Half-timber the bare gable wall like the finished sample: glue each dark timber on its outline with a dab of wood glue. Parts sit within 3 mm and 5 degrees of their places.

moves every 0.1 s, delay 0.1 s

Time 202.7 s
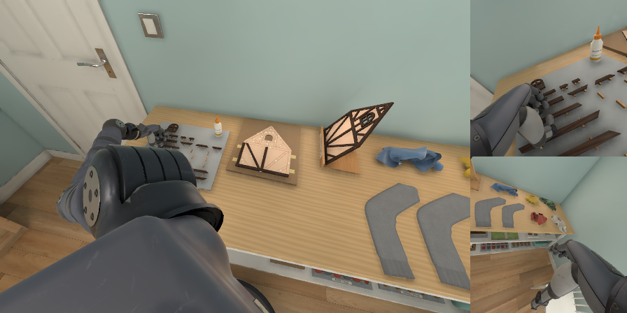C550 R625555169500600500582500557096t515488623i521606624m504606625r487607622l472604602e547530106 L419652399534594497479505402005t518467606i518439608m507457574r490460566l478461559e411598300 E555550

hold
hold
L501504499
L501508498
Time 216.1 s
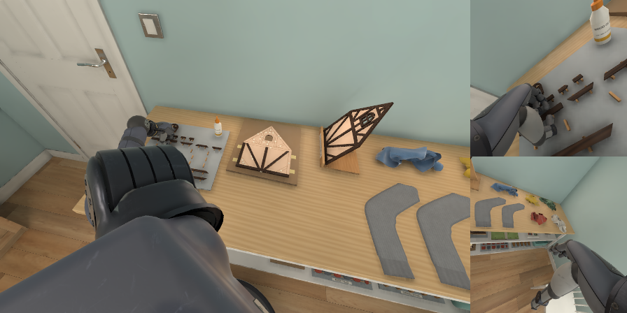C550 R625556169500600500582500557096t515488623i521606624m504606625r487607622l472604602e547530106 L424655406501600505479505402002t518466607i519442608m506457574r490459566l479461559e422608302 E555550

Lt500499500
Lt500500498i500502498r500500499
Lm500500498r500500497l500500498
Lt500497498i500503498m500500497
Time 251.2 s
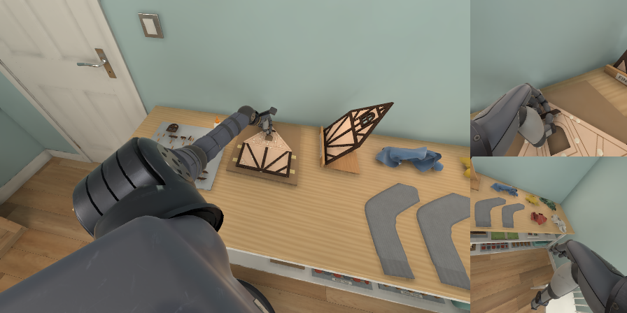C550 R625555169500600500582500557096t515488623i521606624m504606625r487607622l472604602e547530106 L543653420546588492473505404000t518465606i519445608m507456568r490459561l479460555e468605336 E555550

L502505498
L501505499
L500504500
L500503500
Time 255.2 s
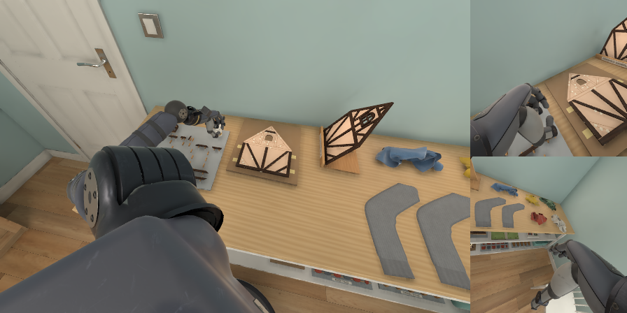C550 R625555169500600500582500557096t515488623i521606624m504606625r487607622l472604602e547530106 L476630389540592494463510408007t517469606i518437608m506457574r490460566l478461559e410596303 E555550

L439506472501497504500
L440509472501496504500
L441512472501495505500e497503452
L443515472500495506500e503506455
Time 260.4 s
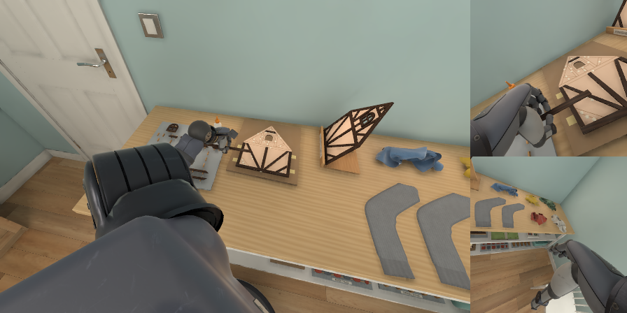C550 R625555169500600500582500557096t515488623i521606624m504606625r487607622l472604602e547530106 L500643385522598500475505403001t518466607i519444608m506456569r490459561l479460555e441620300 E555550

L561506518500501499500
L560507518500501499500
L554510516
L545512513501501499500
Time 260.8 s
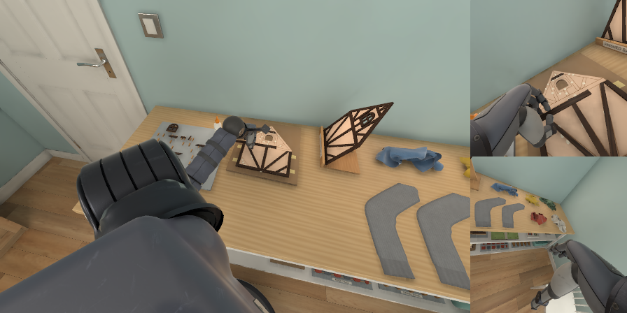C550 R625555169500600500582500557096t515488623i521606624m504606625r487607622l472604602e547530106 L526646393522597499474505404001t518466607i519444608m506456569r490459561l479460555e461621312 E555550

L533513509
L522512506500501499500
L510508503
L502503501
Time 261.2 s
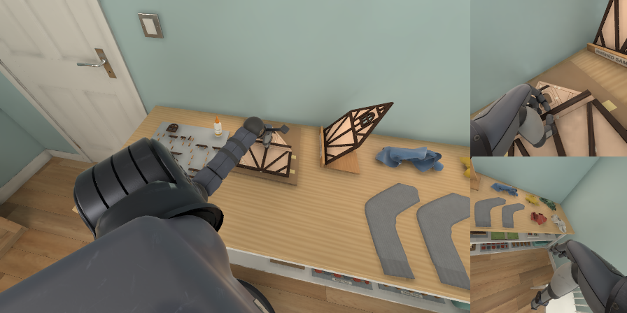C550 R625555169500600500582500557096t515488623i521606624m504606625r487607622l472604602e547530106 L539651397523597498472505404001t518466607i519444608m506456569r490459561l479460555e469621315 E555550

hold
hold
hold
L500503499500501501500
L500506498
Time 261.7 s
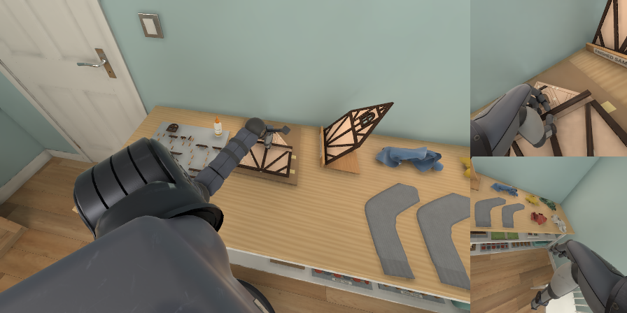C550 R625555169500600500582500557096t515488623i521606624m504606625r487607622l472604602e547530106 L539651397523597499472505404001t518466607i519444608m506456569r490459561l479460555e469621314 E555550

L500507498501501501500
L500506499
L500505500500500500500
L500503500
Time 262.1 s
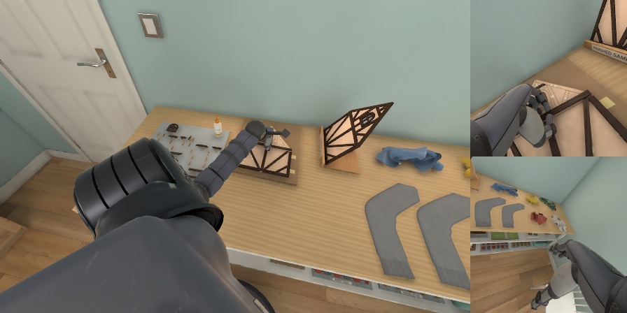C550 R625555169500600500582500557096t515488623i521606624m504606625r487607622l472604602e547530106 L539654397522598499471506404001t518466607i519444608m506456569r490459561l479460555e469621314 E555550

L500501500
L500499500
L499499499
L499499498
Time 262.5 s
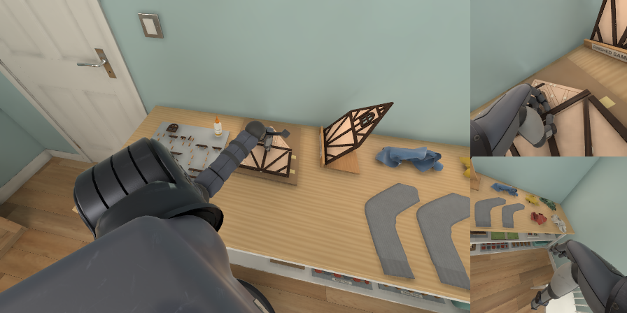C550 R625555169500600500582500557096t515488623i521606624m504606625r487607622l472604602e547530106 L539654396522598499471505404001t518466607i519444609m506456569r490459561l479460555e469621313 E555550

L499500498
L500501498
hold
hold
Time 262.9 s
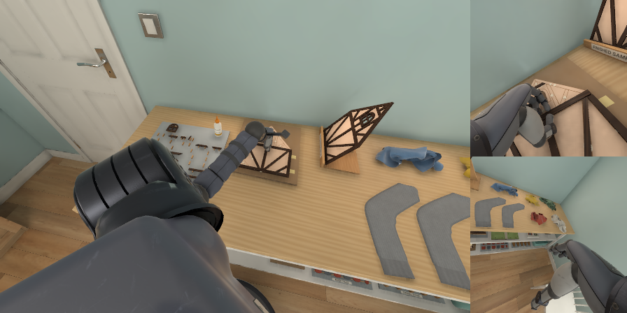C550 R625555169500600500582500557096t515488623i521606624m504606625r487607622l472604602e547530106 L539654396522598499471506404001t518466606i519444609m506456569r490459561l479460555e469621313 E555550

Lt499498499i500503499
Lt500499500i500501500
Lt500501500i500499500
Lt500503500i500498500
Lt500504502i500496500
Lt500503501
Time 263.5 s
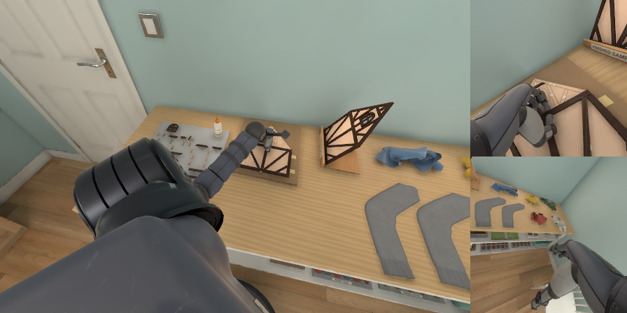C550 R625555169500600500582500557096t515488623i521606624m504606625r487607622l472604602e547530106 L539655396522598499471505404005t518468607i519441609m506456569r490459561l479460555e469621313 E555550

Lt500503500
hold
L499500500
L499497500
L499494498498501500500
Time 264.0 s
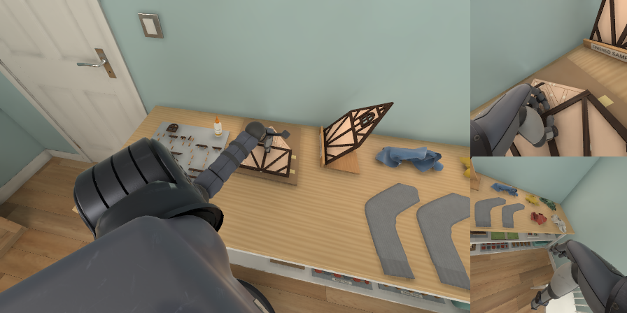C550 R625555169500600500582500557096t515488623i521606624m504606625r487607622l472604602e547530106 L539654396522598499471505404008t518470606i519439609m506456569r490459561l479460555e469621313 E555550

L497494492495501501500t499500500i499498500m500500501r500500501l500500501
L496497488493501502500t499497500i499499499m500500503r500500502l500500502
L497501491495501502500m500500504
L499502497m500500502r500500502l500500502
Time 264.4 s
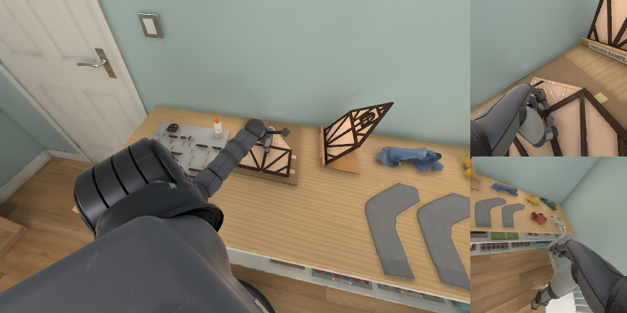C550 R625555169500600500582500557096t515488623i521606624m504606625r487607622l472604602e547530106 L538653392520598491470498405006t518469606i518438608m506457571r490459563l478460557e468621314 E555550

L500504499m500500502r500500502
L500504500m500500502
L500503500r500500502l500501501
Lr500501501
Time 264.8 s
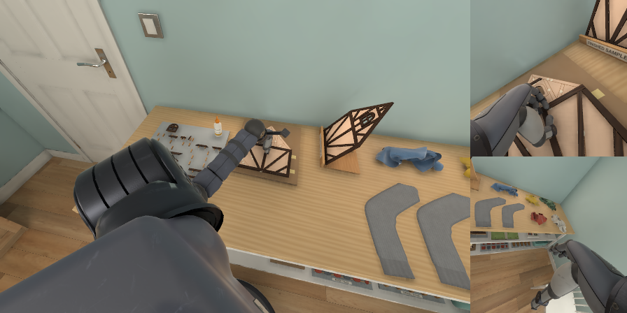C550 R625555169500600500582500557096t515488623i521606624m504606625r487607622l472604602e547530106 L538654392520598491470497405005t517468606i518438608m506457573r490459565l478460558e468621314 E555550

hold
Ll501500501
L500501500
L500495500
L500489500
L500489500
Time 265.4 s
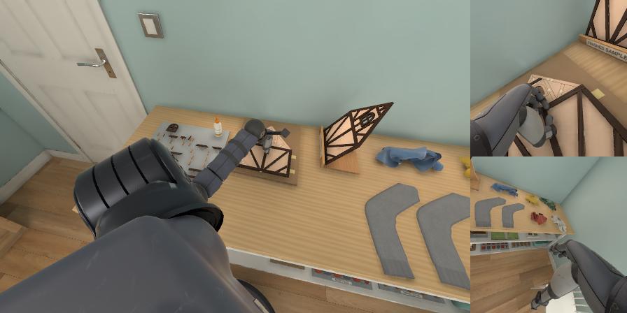C550 R625555169500600500582500557096t515488623i521606624m504606625r487607622l472604602e547530106 L538653391519598491470497405005t517468606i518438608m506457574r490460566l479461560e468621314 E555550

L500495500
hold
hold
L496491498t500505501i500496500
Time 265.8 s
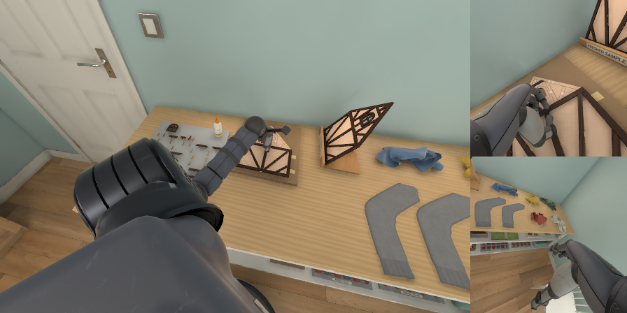C550 R625555169500600500582500557096t515488623i521606624m504606625r487607622l472604602e547530106 L538651391519598491470497405005t517468606i518438608m506457574r490460566l479461560e468621314 E555550

L490482495t500509501i499492500
L476478492500500499500
L461479490500500498500
L447483493500500497500t500501499
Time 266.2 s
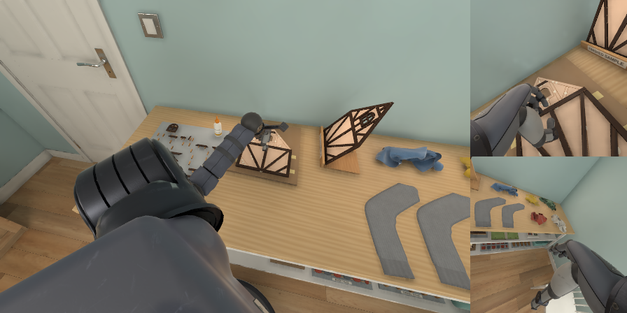C550 R625556169500600500582500557096t515488623i521606624m504606625r487607622l472604602e547530106 L530643389520597491470498405017t517476607i517431608m506457574r490460566l479461560e459621312 E555550

L438488496500500497500
L434493501500500497500
L434497505501500497500
L434500509501500498500
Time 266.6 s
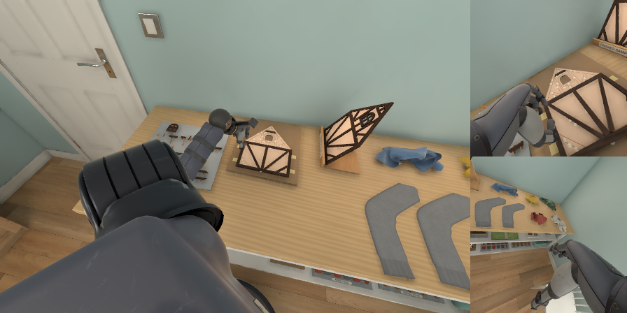C550 R625555169500600500582500557096t515488623i521606624m504606625r487607622l472604602e547530106 L500639389526596492470500405018t517476606i517430608m506457574r490460566l479461560e441619305 E555550

L435502512500500498500
L436506516500500497500
L436509520501500497500
L438512524501500498500
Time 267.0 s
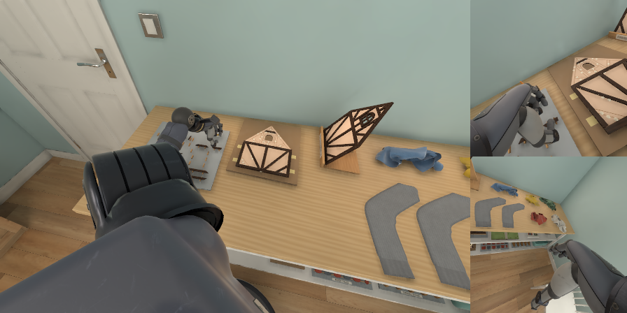C550 R625555169500600500582500557096t515488623i521606624m504606625r487607622l472604602e547530106 L472641395530595493470502405018t517476606i517430608m506457574r490460566l479461560e428613301 E555550

L443515527500499498500e493490513
L451518528500499498500
L461520526501500498500
L474520521501500499500
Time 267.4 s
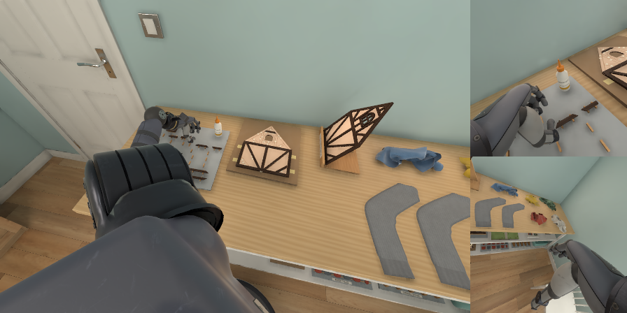C550 R625556169500600500582500557096t515488623i521606624m504606625r487607622l472604602e547530106 L451648407534594494470504405018t517476606i517430608m506457574r490460566l479461560e427609309 E555550

L484517515
L493509508
L498503502
hold
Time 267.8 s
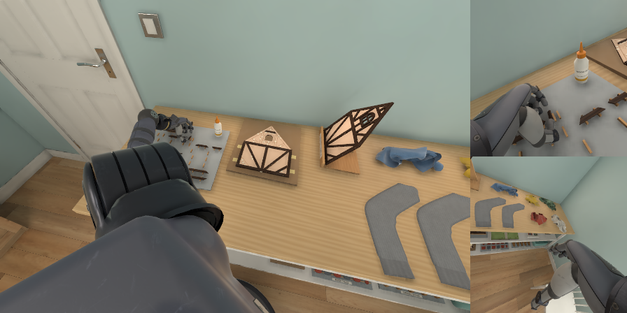C550 R625555169500600500582500557096t515488623i521606624m504606625r487607622l472604602e547530106 L446653411534594494470504405018t517476606i517430608m506457574r490460566l479461560e428607313 E555550

hold
L501502499501499499500
L501505498
L501506499
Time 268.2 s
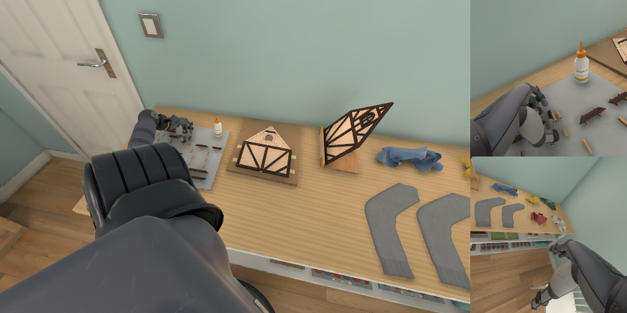C550 R625556169500600500582500557096t515488623i521606624m504606625r487607622l472604602e547530106 L447654411534594495471505404018t517476606i517430608m506457574r490460566l479461560e428608312 E555550

L500506500
L500504500
hold
hold
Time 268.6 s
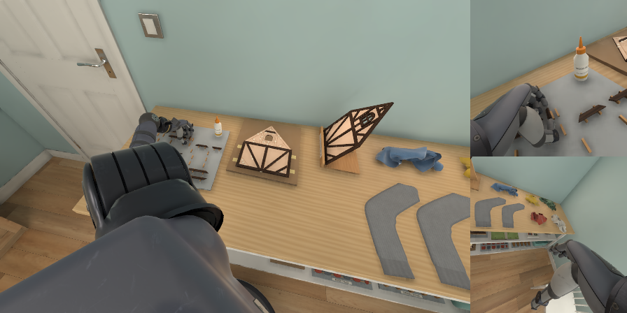C550 R625556169500600500582500557096t515488623i521606624m504606625r487607622l472604602e547530106 L447655411534594495471506404018t517476606i517430608m506457574r490460566l479461560e429609312 E555550

Lt500496500i501505500
Lt500495500
Li501505500
Li500505500
Li500505500
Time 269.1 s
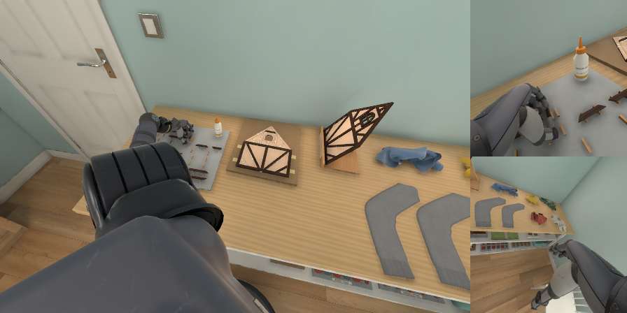C550 R625556169500600500582500557096t515488623i521606624m504606625r487607622l472604602e547530106 L447655411534594495471505404010t517471606i518436608m506457574r490460566l479461560e429609312 E555550

Lt500498500i500505500
Lt500497500i501505500
Lt500496500i501505500
Lt500496500i501506500
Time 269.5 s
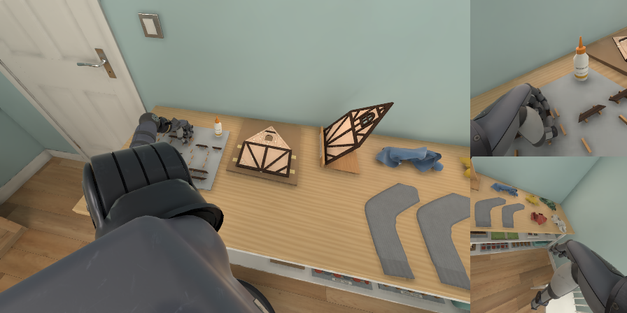C550 R625556169500600500582500557096t515488623i521606624m504606625r487607622l472604602e547530106 L447655411534594495471505404004t517468606i519442608m506457574r490460566l479461560e429609312 E555550

Lt500496500i500505500
Lt500497500i500505499
Lt500497500i500501499
Lt500497500i500500499
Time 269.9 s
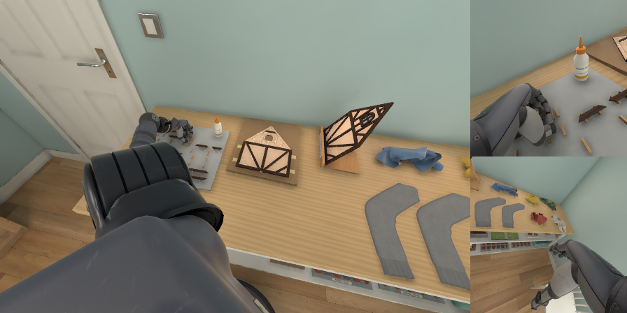C550 R625556169500600500582500557096t515488623i521606624m504606625r487607622l472604602e547530106 L447655411534594495471506404000t517464607i519446609m506457574r490460566l479461560e429609312 E555550

Lt500496500
Lt500496500
Lt500496500
Lt500500499i500502499
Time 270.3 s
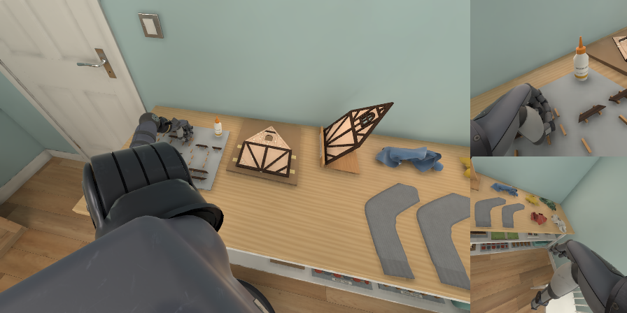C550 R625556169500600500582500557096t515488623i521606624m504606625r487607622l472604602e547530106 L447655411534594495471505404000t517460607i519445608m506457574r490460566l479461560e429609312 E555550

Lt500500498i500503498m500500499r500500499l500500499
Lm500500497r500500497l500500497
Lt501499499i501503498m500500498r500500498l500500498
L500497499t500503501i500499499
L500494499t500510503i499491500m500500501r500500502l500500501
L500490500t499515502i498485500m500500502l500500502
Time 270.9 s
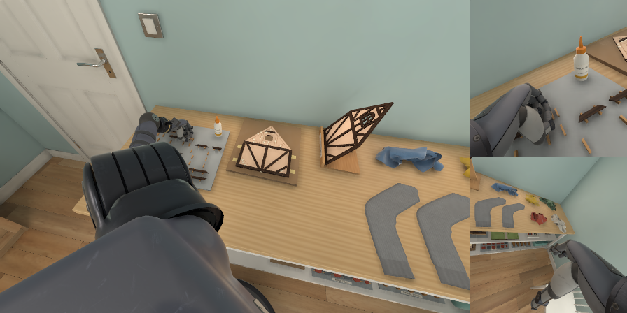C550 R625556169500600500582500557096t515488623i521606624m504606625r487607622l472604602e547530106 L447654410534594495471505404000t518463606i519443607m506457572r490460564l479461558e428608312 E555550

L500488501t499512500i498487500m500500502
L500491500t500508500m500500502r500500501
Lt500504499
L500500500t500502500i500499500
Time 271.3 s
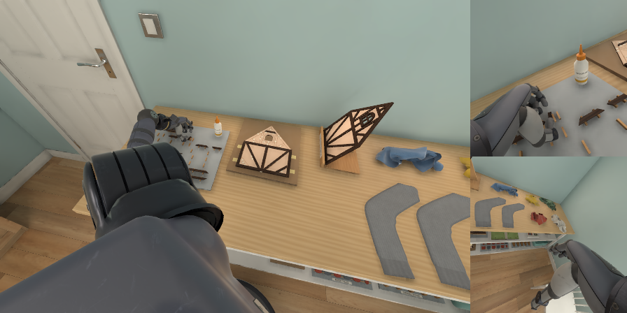C550 R625556169500600500582500557096t515488623i521606624m504606625r487607622l472604602e547530106 L447651411534594495471506404016t517475607i517431607m506457574r490460566l479461559e427608312 E555550

hold
hold
L500505501500502500500
L499509502500504500500
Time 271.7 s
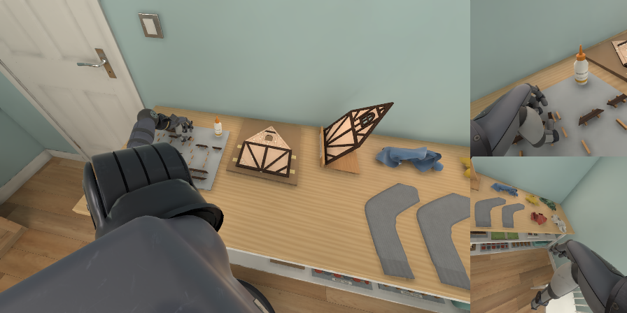C550 R625556169500600500582500557096t515488623i521606624m504606625r487607622l472604602e547530106 L447652411534594495470505405018t517476606i517430607m506457574r490460566l479461559e428608313 E555550

L499510502
L499509501500501500500
L500507500
L500506500
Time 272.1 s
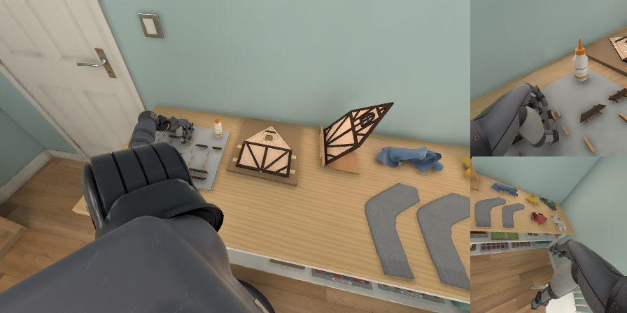C550 R625555169500600500582500557096t515488623i521606624m504606625r487607622l472604602e547530106 L446655411534594494468505406018t517476606i517430607m506457574r490460566l479461559e429607314 E555550

hold
hold
hold
Lt499496500i500504500
Lt500495500i501505500
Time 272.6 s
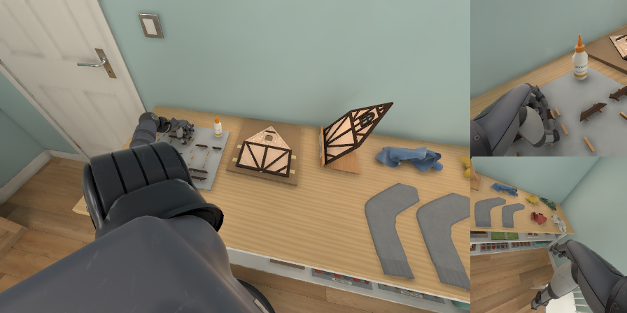C550 R625556169500600500582500557096t515488623i521606624m504606625r487607622l472604602e547530106 L446656411534594493468505406018t518476606i517430607m506457574r490460566l479461559e429608315 E555550

hold
Lt499499500i501505500
Lt498502499i500505500
Li500505500
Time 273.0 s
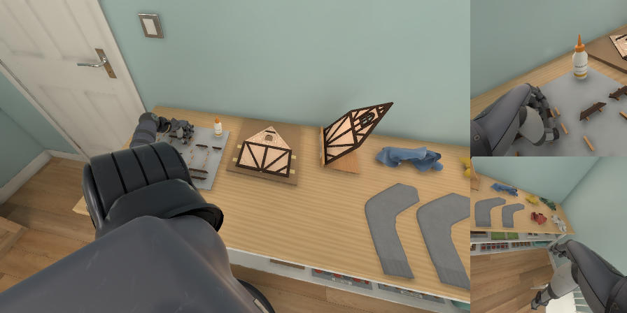C550 R625556169500600500582500557096t515488623i521606624m504606625r487607622l472604602e547530106 L446656411534594494468505406012t518474607i518437608m506457574r490460566l479461559e429608315 E555550

Li500505500
Lt499501500i501505500
Li501505500
Lt499499500i500501499m500500499
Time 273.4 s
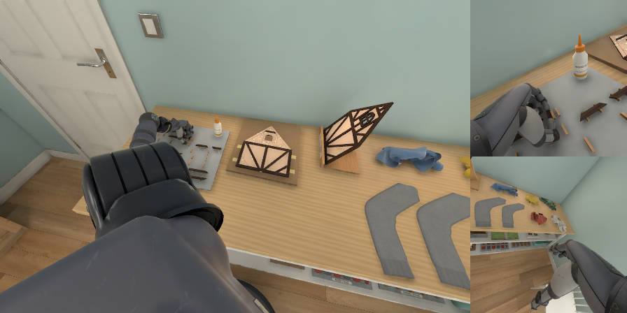C550 R625556169500600500582500557096t515488623i521606624m504606625r487607622l472604602e547530106 L446656411534594494468505405012t518476606i518441608m506457574r490460566l479461559e429608315 E555550

Lt499498500i500501498m500500497r500499498l500500498
Lr500500497
Lt499497500i501503499m500500497l500500497
Lt499497499m500500497r500500497
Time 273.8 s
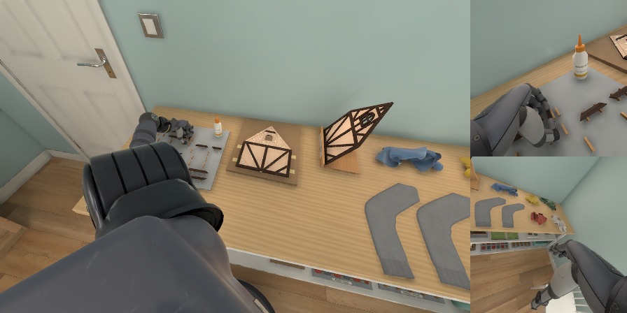C550 R625556169500600500582500557096t515488623i521606624m504606625r487607622l472604602e547530106 L446656411534594494468505406011t519475607i518440608m507457571r491460563l478461557e429608315 E555550

L500501500
hold
L500499500i500504498m500500499r499499499l500499499
L500497500
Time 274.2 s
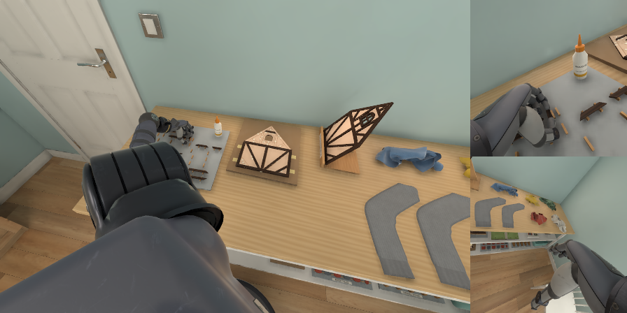C550 R625556169500600500582500557096t515488623i521606624m504606625r487607622l472604602e547530106 L446656411534594494468505406011t519474607i519440609m507457569r491460561l478461556e429608314 E555550

L500494501
L500492501
L501491503
L501493507
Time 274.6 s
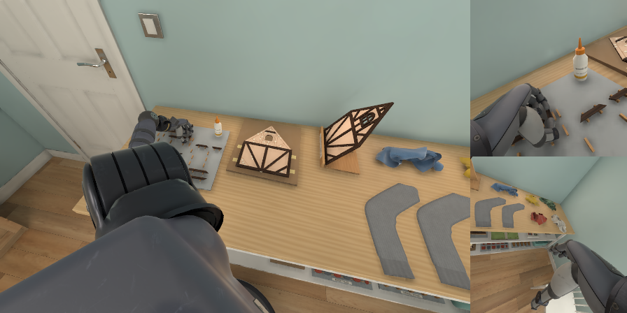C550 R625555169500600500582500557096t515488623i521606624m504606625r487607622l472604602e547530106 L446654411534594494468505406011t518474607i518440609m507457569r490459561l478460555e428607314 E555550

L503495516
L504497523
L505500526
L504504525
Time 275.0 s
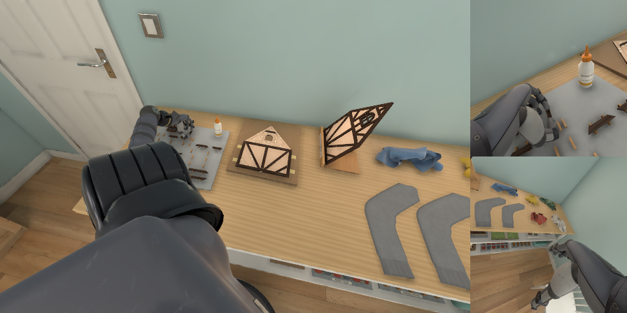C550 R625556169500600500582500557096t515488623i521606624m504606625r487607622l472604602e547530106 L448652419534594493467505406011t518474607i518440609m507457569r490459561l478460555e431603324 E555550

L503506519
L502507511
L501507504
L500506501
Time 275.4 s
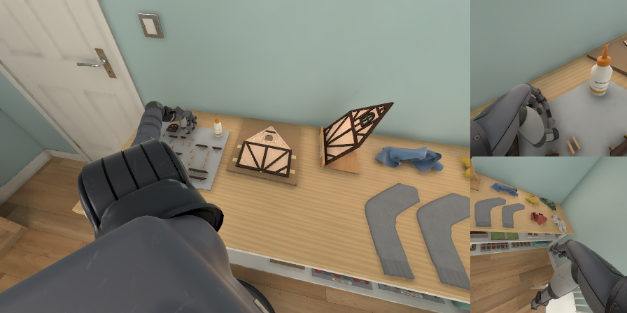C550 R625556169500600500582500557096t515488623i521606624m504606625r487607622l472604602e547530106 L449655426534594493467505406011t518474607i518440609m507457569r490459561l478460555e436599331 E555550

L500504500
L500503500
hold
hold
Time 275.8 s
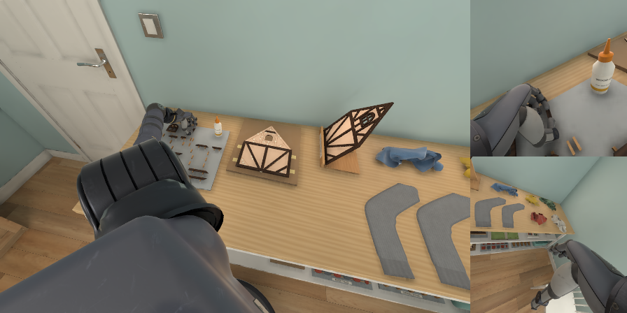C550 R625556169500600500582500557096t515488623i521606624m504606625r487607622l472604602e547530106 L449656426534594494468506406011t518474607i518440609m507457569r490459561l478460555e436599331 E555550

Lt499499499i501503499
Li500501500
Lt500501500i500499500
Lt500503500i500498500
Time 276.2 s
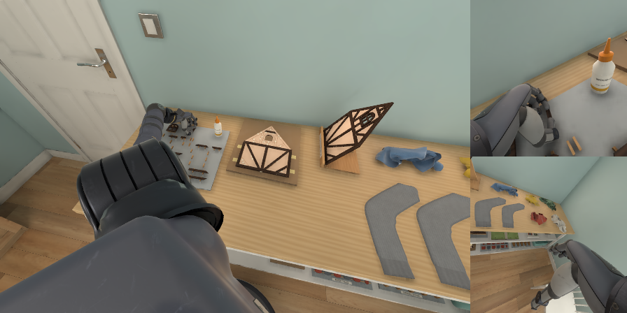C550 R625556169500600500582500557096t515488623i521606624m504606625r487607622l472604602e547530106 L449656426534594494468505406011t518474606i518440609m507457569r490459561l478460555e436599331 E555550

Lt500504501i500497500
Lt500502500i499495499m500500501r500500501l500500501
hold
Li499497500
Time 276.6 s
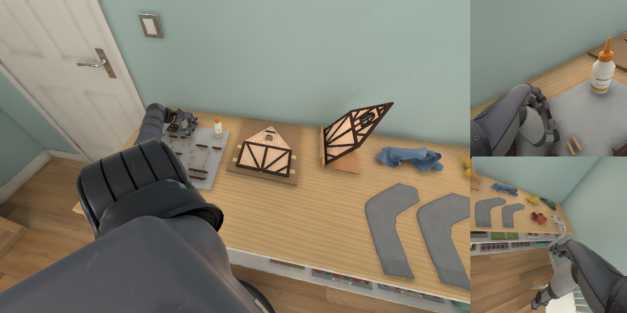C550 R625556169500600500582500557096t515488623i521606624m504606625r487607622l472604602e547530106 L449656426534594494468505406016t518476607i517435608m507457569r490459561l478460556e436599331 E555550

Lt500501500
hold
L500499500
L500497500
L500494500t499499500i500499499m500500502r500500501l501501501
L500492500t499496500m500500503r500500502l501501502
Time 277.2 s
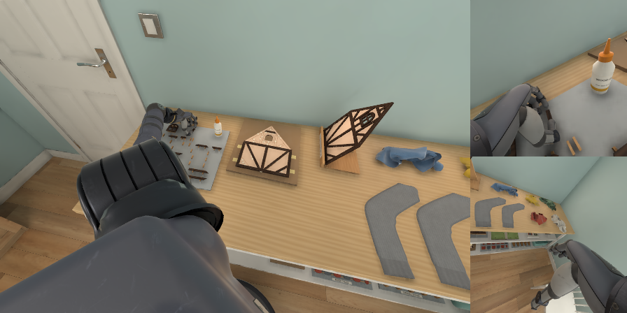C550 R625556169500600500582500557096t515488623i521606624m504606625r487607622l472604602e547530106 L449655426534594494468505406017t518477607i517433608m507457570r490459562l478460556e436599330 E555550

L500492500m500500503l501501502
L500495500m500500503r500500502
L500498500r500500502l500500501
Ll500500501
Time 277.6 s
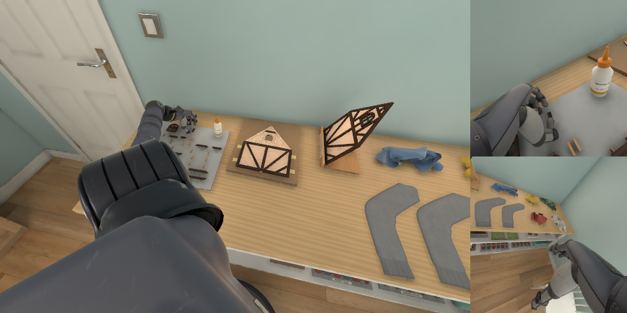C550 R625556169500600500582500557096t515488623i521606624m504606625r487607622l472604602e547530106 L449653426534594494468505406013t517473607i517433608m507457574r490459565l478461559e435599330 E555550

hold
L500498500t500497500i500504500r500501501
L500491500t500496500i500505500
L499483500500499500500t500496500
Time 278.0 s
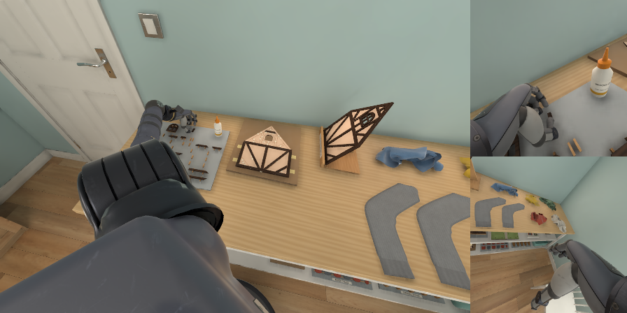C550 R625555169500600500582500557096t515488623i521606624m504606625r487607622l472604602e547530106 L449651426534594494468505405009t517470607i518436608m507457574r490460566l478461559e434599330 E555550

L499480499499493501500t500497500i500503500
L500481499499485502500
L500484499500481502500t500501499i500502499
L500488498499480502500t500501499i500503499m500500497r500499498l501500498
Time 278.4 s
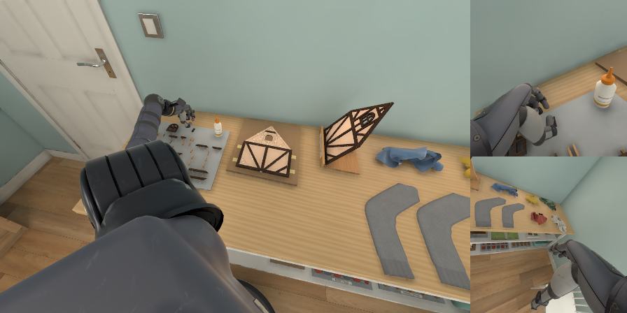C550 R625556169500600500582500557096t515488623i521606624m504606625r487607622l472604602e547530106 L449643426532595500489504401006t517469606i518439607m507457574r490460566l478461559e430602324 E555550

L500491498499479502500i500501500m499500500r500499500l501500500
L500494499499478502500t500499500i500502500m500500499r500500499l501500499
L499497499499476502500i500499501m500500502r500500501l500500501
L500498499498474502500l500500501
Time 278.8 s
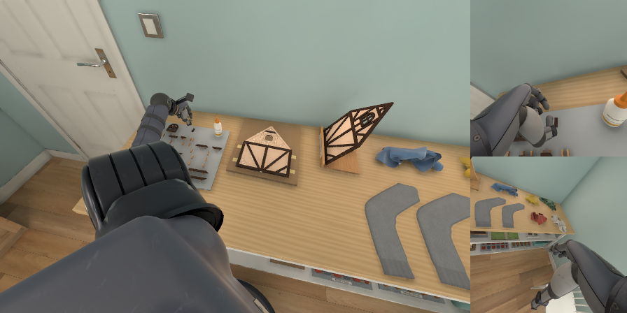C550 R625555169500600500582500557096t515488623i521606624m504606625r487607622l472604602e547530106 L448641426528596508518503402005t517468606i518440608m506457573r490460565l479461558e431606319 E555550

L500500499498472503500
L500503499499470503500
L499507499499468503500
L499512499498467504500
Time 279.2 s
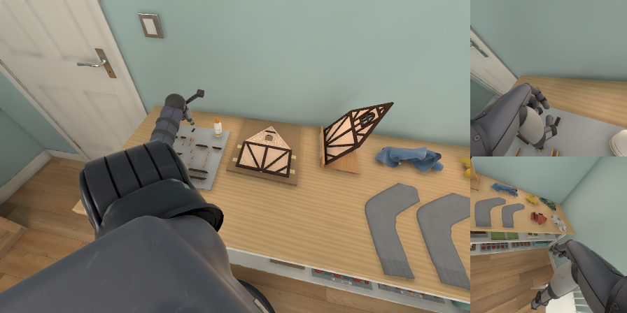C550 R625556169500600500582500557096t515488623i521606624m504606625r487607622l472604602e547530106 L448642425519597517559502419005t517468606i518439608m506457574r490460566l479461559e440612319 E555550

L500517499498467504500
L500522499498468504500
L500523499498474503500
L500520500499482502500
